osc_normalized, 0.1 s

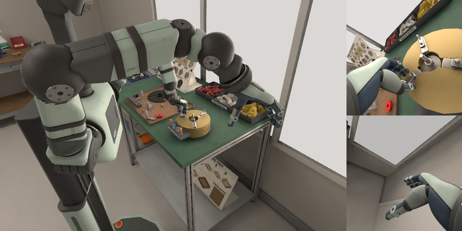R 525 -250 458, 0 0 -100, 100 0 0, 81, tips 13 -10 103, 18 89 104, 3 89 105, -11 90 102. L 402 384 91, 1 -1 -100, -55 -83 0, 29, tips 12 -18 105, 20 -59 105, 5 -59 105, -8 -34 55. Base. Camera 336 -665 762, 1 84 -54, 100 -6 -7

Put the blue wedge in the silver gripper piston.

[0.000, 0.000, 0.000, 0.000, 0.000, 0.000, -1.00, 0.000, 0.000, 0.000, 0.000, 0.000, 0.000, 0.000, 0.000, 0.000, 0.000, 0.000, 0.000, 0.004, -0.002, 0.044, 0.000, 0.000, 0.000, 0.29, 0.000, 0.000, 0.000, 0.000, 0.000, 0.000, 0.000, 0.000, 0.000, 0.000, 0.000, 0.000, 0.000, 0.000, 0.000]
